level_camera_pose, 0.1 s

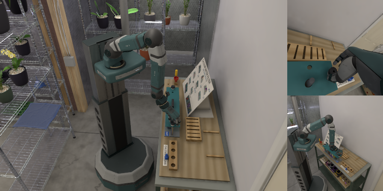R 166 1094 1058, 11 99 7, 69 -2 -72, 24, tips 12 18 125, 15 71 125, 6 43 74. Base. Camera 1236, -2 63 77, 100 3 0
R542774514511599507569498428024t500500500i500500500m500500500 B500500500

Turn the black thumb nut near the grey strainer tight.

R541774519512599508570498428019t504505499m500500499
